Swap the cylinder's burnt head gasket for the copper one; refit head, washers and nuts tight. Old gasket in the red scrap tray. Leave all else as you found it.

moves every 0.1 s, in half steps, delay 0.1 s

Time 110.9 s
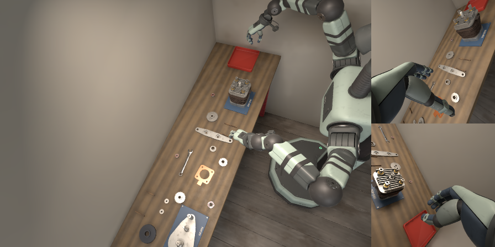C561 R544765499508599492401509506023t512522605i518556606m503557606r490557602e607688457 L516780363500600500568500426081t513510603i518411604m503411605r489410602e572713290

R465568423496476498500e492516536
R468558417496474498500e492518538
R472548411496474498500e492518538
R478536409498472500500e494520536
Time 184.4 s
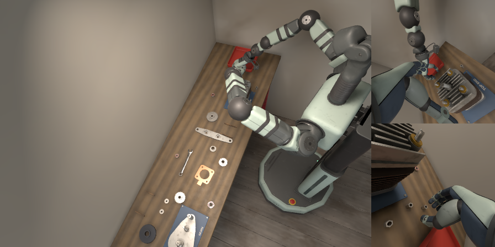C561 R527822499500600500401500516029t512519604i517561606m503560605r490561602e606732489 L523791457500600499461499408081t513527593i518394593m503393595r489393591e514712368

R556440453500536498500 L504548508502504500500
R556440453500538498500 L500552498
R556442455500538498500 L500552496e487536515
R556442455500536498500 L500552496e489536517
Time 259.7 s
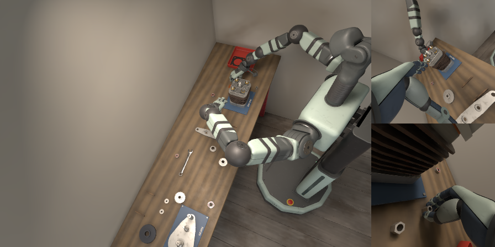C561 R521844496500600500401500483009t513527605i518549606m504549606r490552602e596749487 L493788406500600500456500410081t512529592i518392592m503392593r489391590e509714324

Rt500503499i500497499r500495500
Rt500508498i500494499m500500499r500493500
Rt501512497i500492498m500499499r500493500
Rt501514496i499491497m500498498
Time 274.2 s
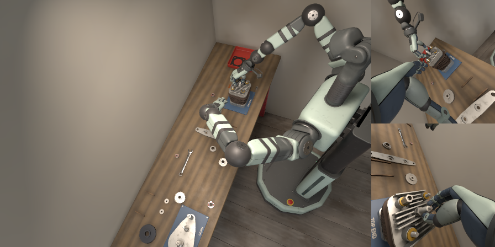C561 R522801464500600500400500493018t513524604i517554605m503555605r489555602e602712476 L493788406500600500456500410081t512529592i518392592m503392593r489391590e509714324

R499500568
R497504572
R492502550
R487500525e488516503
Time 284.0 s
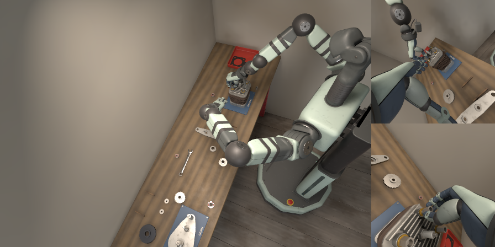C561 R511800458500600500408500540008t512527605i518550606m503546605r489542602e589711462 L493788406500600500456500410081t512529592i518392592m503392593r489391590e509714324

Rt500499500i500501500m500502500r500502500
Rm500502500r500502500
Rt500496500i500505500m500505500r500506500
Rt501496500m500507500r500507500
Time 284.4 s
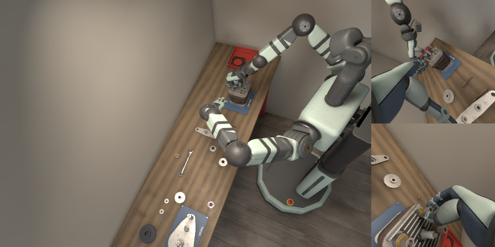C561 R511800458500600500408500540012t512526605i518551606m503549605r489544602e589711462 L493788406500600500456500410081t512529592i518392592m503392593r489391590e509714324

Rr501507500
Rt501500500r500508500
hold
Rr500503500
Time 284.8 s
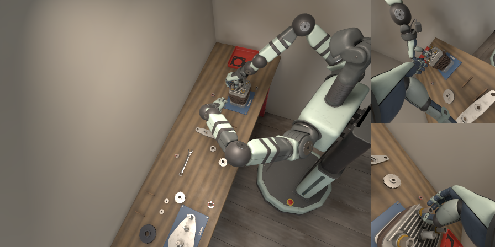C561 R511800458500600500408500540020t512523605i518555606m503555605r490553602e589711462 L493788406500600500456500410081t512529592i518392592m503392593r489391590e509714324

Rt500501500
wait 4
R504500502
hold
hold
hold
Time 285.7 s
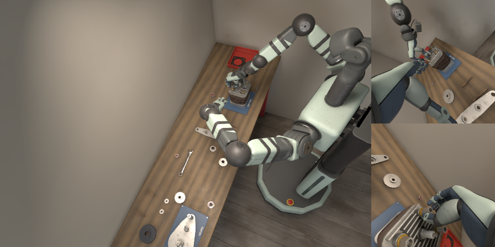C561 R511800459500600500408500540019t513524605i518555606m503555605r490555602e589711463 L493788406500600500456500410081t512529592i518392592m503392593r489391590e509714324

R489498488500502500500
R479498475
R490498454
R512500445
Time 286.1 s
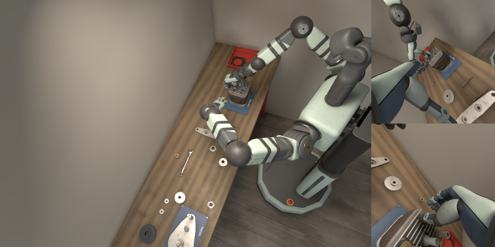C561 R509800453500600500409500541019t513524605i518555606m503555605r490555602e586711459 L493788406500600500456500410081t512529592i518392592m503392593r489391590e509714324

R527498485
R536498534
R533498561
R529502571
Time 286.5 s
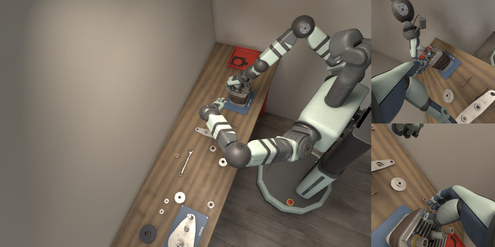C561 R513800455499600500408500540021t513524605i518555606m503559606r490558603e590709462 L493788405500600500456500410081t512529592i518392592m503392593r489391590e509714324

R508502556m500495499
R485500533i499496499
R467498485
R467500443
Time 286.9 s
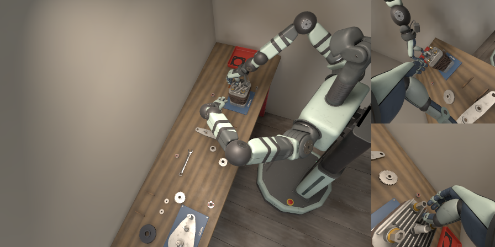C561 R512800463500600500409500541018t513524605i517555606m503555605r490555602e591711465 L494788407500600500456500410081t512529592i518392592m503392593r489391590e509714325

R487500427e473506467
R509498430t505504500
R527500483i500501500
R534498537t501501500
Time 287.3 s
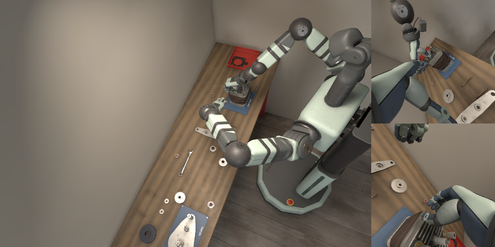C561 R510800449500600500409500540018t512524605i517554606m503554605r490555602e586711458 L493788405500600500456500410081t512529592i518392592m503392593r489391590e509714324

R533498563
R531502571
R508502556
R483500531i500496499
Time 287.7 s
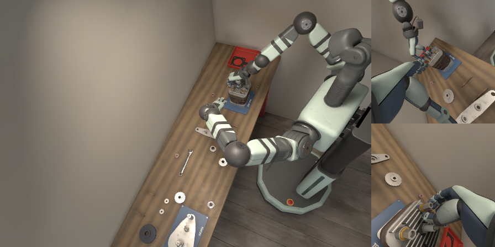C561 R514800462500600500409500541019t513524605i518557606m503555606r490555602e592710465 L493788406500600500456500410081t512529592i518392592m503392593r489391590e509714325

R467498485
R468500445
R489500426
R509498430
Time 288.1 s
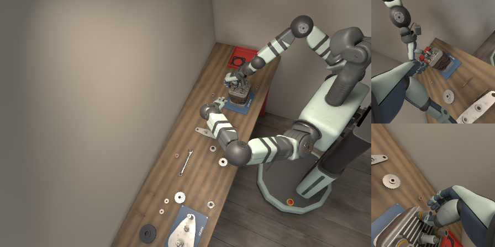C561 R509801456500600500409500541020t510522605i518554605m503554606r490555602e587712461 L493788406500600500456500410081t512529592i518392592m503392593r489391590e509714324

R525498483
R534498537
R533498563
R531502569
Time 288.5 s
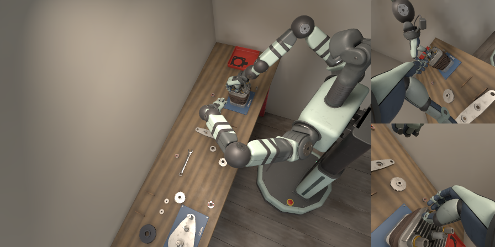C561 R512800453499600500408500540018t513524605i518554605m503555606r490560603e588710460 L493788405500600500456500410081t512529592i518392592m503392593r489391590e509714324

R508502556
R483500533
R467498485e473520487
R469500443
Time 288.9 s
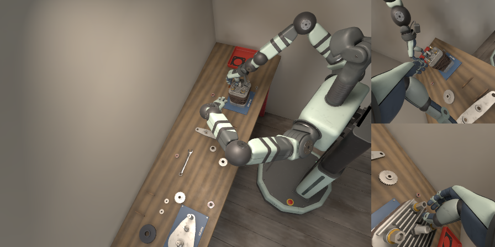C561 R512800463500600500409500541018t513524605i518555605m503554606r490555602e591711465 L494788406500600500456500410081t512529592i518392592m503392593r489391590e509714325

R489500426
R507498430
R525498483
R536498536
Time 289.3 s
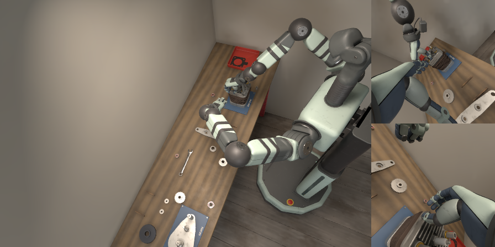C561 R510801449500600500409500541018t513524605i518554605m503554606r490555602e585712458 L493788405500600500456500410081t512529592i518392592m503392593r489391590e509714324

R535498563
R531502571
R508502556
R483502533
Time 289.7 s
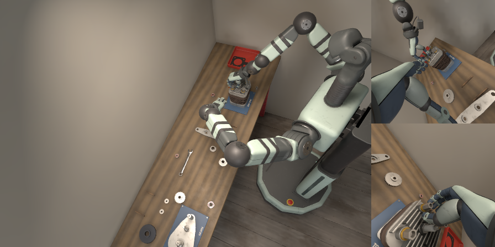C561 R515801461500600500409500541020t513524605i519558606m503556606r490555602e591710464 L493788406500600500456500410081t512529592i518392592m503392593r489391590e509714325

R467500485
R467500443
R489498426
R507496430
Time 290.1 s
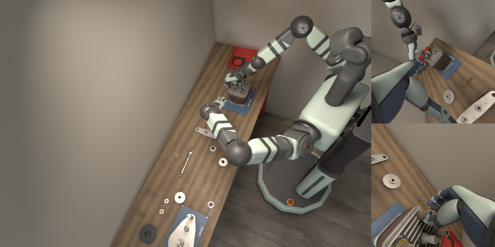C561 R509801456500600500409500541020t510522605i518554605m503554606r490555602e587712461 L493788406500600500456500410081t512529592i518392592m503392593r489391590e509714324

R527498483
R536500534
R533500563e530502547
R529502571
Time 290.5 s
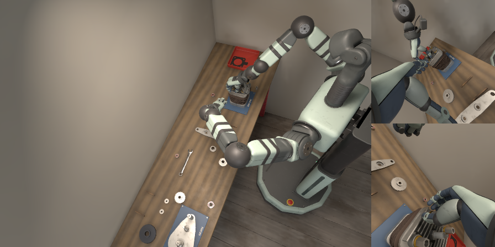C561 R512801453499600500408499540018t513524605i518554605m503555606r490561603e588710460 L493788405500600500456500410081t512529592i518392592m503392593r489391590e509714324

R511502558r499496499
R485500533r500499500
R467498485
R467500443
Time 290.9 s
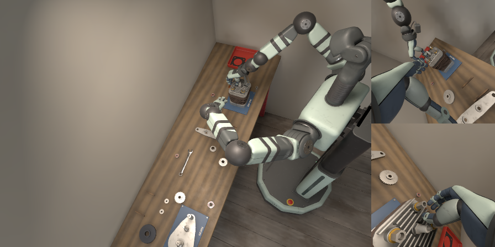C561 R512801463500600500409500541018t513524605i518555605m503555606r489555602e591712466 L494788407500600500456500410081t512529592i518392592m503392593r489391590e509714325

R487500425
R507498430
R527498483
R536498536
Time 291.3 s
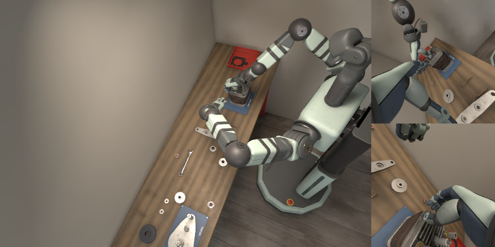C561 R510801449500600500409500541018t513524605i518554605m503554606r490555602e585712458 L493788405500600500456500410081t512529592i518392592m503392593r489391590e509714324

R533500563
R529502571
R511502558r499496499
R485500533
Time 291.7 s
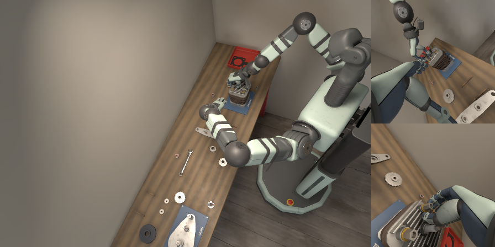C561 R514801460500600500409500540020t513524605i519558606m503556606r490555602e591710464 L493788406500600500456500410081t512529592i518392592m503392593r489391590e509714325

R467498485
R467500443r500501500e463516468
R487500427
R507498430
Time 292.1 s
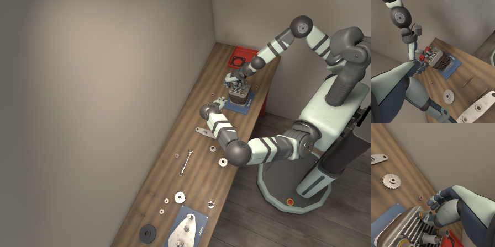C561 R509801456500600500409500541020t511522605i518554605m503554606r489555602e587713462 L493788406500600500456500410081t512529592i518392592m503392593r489391590e509714324

R527498483
R536498536
R533498563
R531502571r499496499
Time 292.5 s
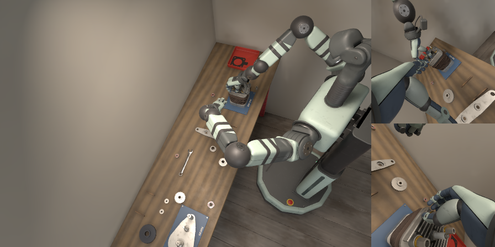C561 R513801454499600499408500539018t513524605i518554605m505555606r489560603e589711463 L493788405500600500456500410081t512529592i518392592m503392593r489391590e509714324

R519502561m499500500r500494499
R507502562r500495499
R497504520i499499500m498496498r500498500
R489500484r500501500
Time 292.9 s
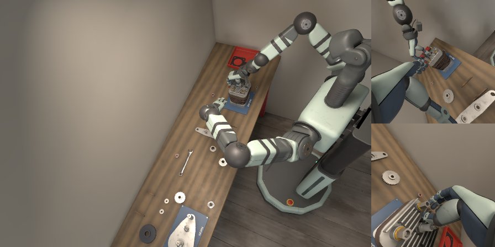C561 R514801463500600499409500541018t513524605i518555605m504555605r489554602e591712466 L494788407500600500456500410081t512529592i518392592m503392593r489391590e508714325

R491498472
hold
hold
hold
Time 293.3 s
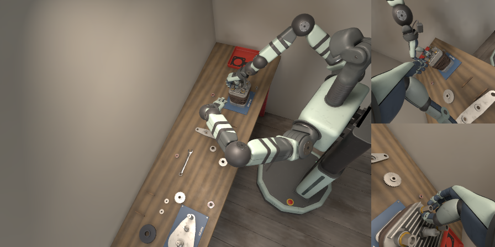C561 R512801458500600500409500541018t513524605i518555605m503554605r489555602e589712464 L493788405500600500456500410081t512529592i518392592m503392593r489391590e509714324

hold
hold
R502498500
R502498500
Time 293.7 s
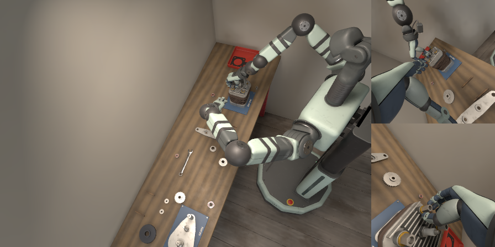C561 R512801459500600500409500541018t513524605i518555605m503554605r489555602e589712464 L493788406500600500456500410081t512529592i518392592m503392593r489391590e509714324

hold
hold
hold
R501498520
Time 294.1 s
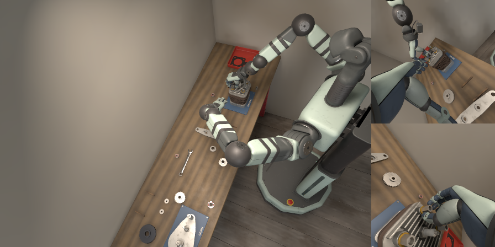C561 R512801459500600500409500541018t513524605i518555605m503554605r489555602e589712464 L493788406500600500456500410081t512529592i518392592m503392593r489391590e509714324

R497498530
R486498497
R478500451
R491500426
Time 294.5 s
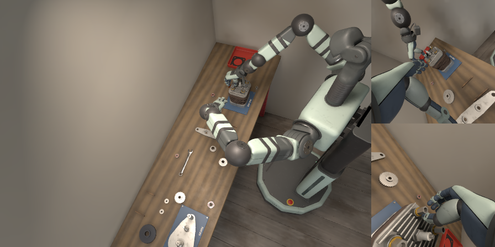C561 R510801461500600500409500541018t509524605i518555605m503554605r489555602e589713464 L493788406500600500456500410081t512529592i518392592m503392593r489391590e509714324

R509498422
R525498475t507502500
R531498531t501501500
R533498563e532502547
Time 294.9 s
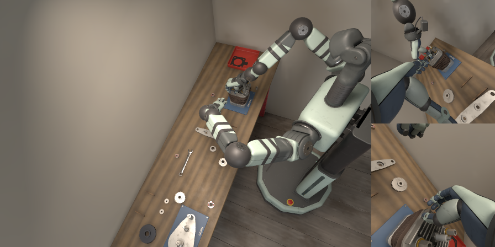C561 R511801450500600500408500540018t513524605i518555605m503554605r490556602e586711459 L493788405500600501456501410081t512529592i518392592m503392593r489391590e509714324

R533500577r499498500
R521502565r499494499
R508504556r500497499
R492502502r500499500
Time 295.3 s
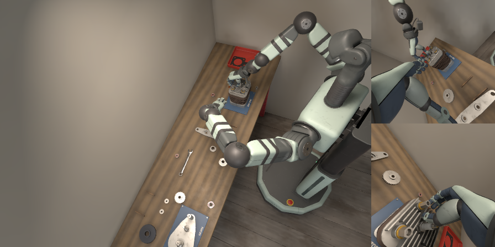C561 R515801462500600500409500540019t513524605i518556606m504555605r490555602e592711466 L493788406500600500456500410081t512529592i518392592m503392593r489391590e509714325

R485500473
R489498472
R495496488
hold
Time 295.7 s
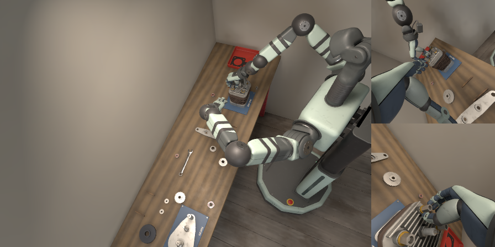C561 R512801459500600500409500541018t513525605i518555606m503555605r490555602e589712464 L493788406500600500456500410081t512529592i518392592m503392593r489391590e509714325

hold
R506500504
hold
R502494498t500497500i500502500m500503501r500503500
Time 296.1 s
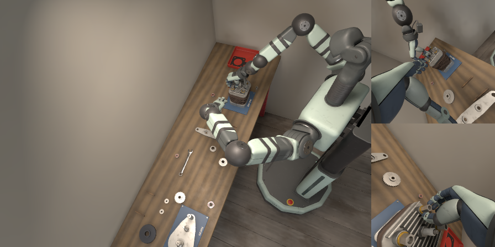C561 R512801460500600500409500541018t513525605i518555606m503555605r490555602e589712464 L493788406500600500456500410081t512529592i518392592m503392593r489391590e509714324

R502484498t500493500i500506500m500506501r500507500
R506472502t500491500i500508500m500508501r500509500
R512462505500498500500m500506500
R527460515500496500500
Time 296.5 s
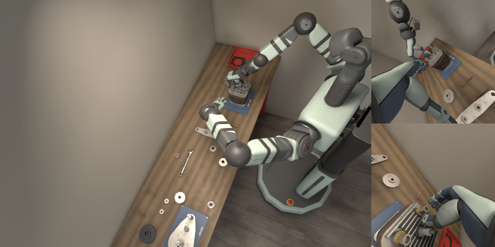C561 R513797459500600500409500541031t513518605i518561606m503561606r490562602e591710464 L493788406500600500456500410081t512529592i518392592m503392593r489391590e509714324

R545468526500492502500
R566482537500488500500
R580494547498484500500
R588500550498482500500
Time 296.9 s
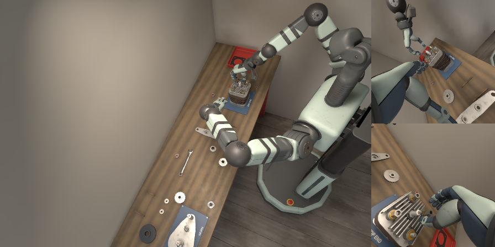C561 R523792465500600500406500534035t513515605i518563606m503563606r490564602e601705469 L493788406500600500456500410081t512529592i518392592m503392593r489391590e509714324

R592500552500482500500e597508558
R588504548500482500500
R578514543500482500500
R562534533500482500500
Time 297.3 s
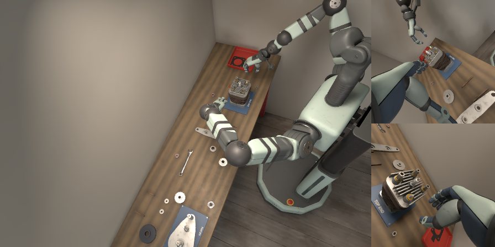C561 R542793476500600500402500521035t513515605i518563606m503563606r490564602e622706481 L493788406500600500456500410081t512529592i518392592m503392593r489391590e509714324

R541556522500482500500
R525574513500482500500
R514584507500482500500
R508590504500482500500
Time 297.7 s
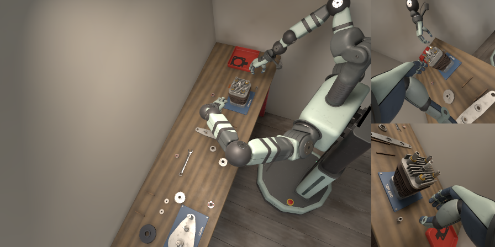C561 R550807481500600500400500507035t513515605i518563606m503563606r490564602e630714488 L493788406500600500456500410081t512529592i518392592m503392593r489391590e509714324

R508592502500482500500
R508586502498484502500
R508576500498488502500e481560519
R506562500500492500500e487550515
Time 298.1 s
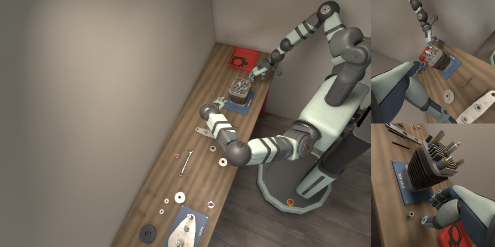C561 R552826482500600500400500495035t513515605i518563606m503563606r490564602e626727494 L493788406500600500456500410081t512529592i518392592m503392593r489391590e509714324

R504540500e486534507
R502520500500498502500e490516502
Re494506500
hold
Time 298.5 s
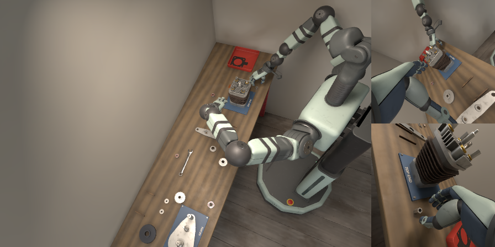C561 R552834482500600500400500492035t513515605i518563606m503563606r490564602e624734496 L493788406500600500456500410081t512529592i518392592m503392593r489391590e509714324

hold
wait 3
R500498496
hold
R500498496
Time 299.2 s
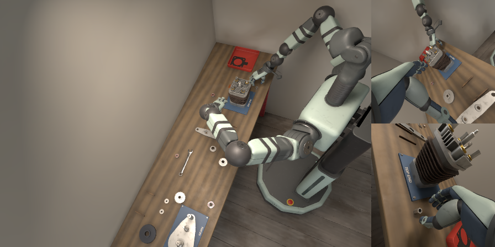C561 R552834482499600500400499492035t513515605i518563606m503563606r490564602e623734496 L493788406500600500456500410081t512529592i518392592m503392593r489391590e509714324

hold
hold
R502510500500498500500t500503500i500498500m500498500r500498500
R502522500t500507500i500495500m500495500r500495500
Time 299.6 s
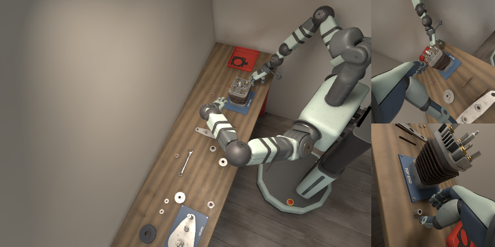C561 R552834481500600500400500492035t513515605i518563606m503563606r490564602e623734496 L493788406500600500456500410081t512529592i518392592m503392593r489391590e509714324

R504534498500496500500i500494500m500494500r500494500
R502538498500496500500t500506500i500494500m500494500r500494500
R502534498t500506500i500494500m500494500r500494500
R502524498500498500500i500494500m500494500r500494500
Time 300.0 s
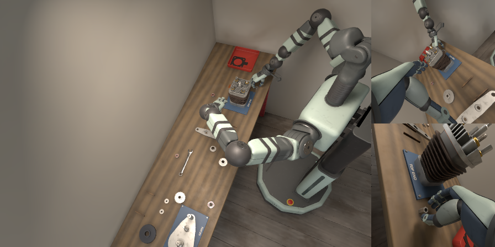C561 R552842481500600500401500489021t513523605i518556606m503557606r490557603e620740496 L493788406500600500456500410081t512529592i518392592m503392593r489391590e509714324

R502512500t500506500i500494500m500494500r500494500
Rt500506500i500494500m500494500r500494500
Rt500506500i500494500m500494500r500494500
Rt500501499i500498499m500494499r500494500
